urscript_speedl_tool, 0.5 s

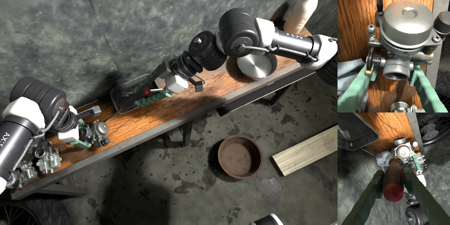R -121 632 301, -77 60 -19, 17 -10 -98, 26. L -336 775 218, -3 100 -1, 22 0 -98, 42. Camera 805, -5 93 37, 100 5 0

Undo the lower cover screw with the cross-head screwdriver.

speedl(in_tool([0.000, 0.007, -0.001, 0.02, -0.01, -2.00]), a=5) # right
rq_move(254) # right
speedl(in_tool([0.000, 0.000, 0.000, 0.00, 0.00, 0.00]), a=5) # left
rq_move(186) # left
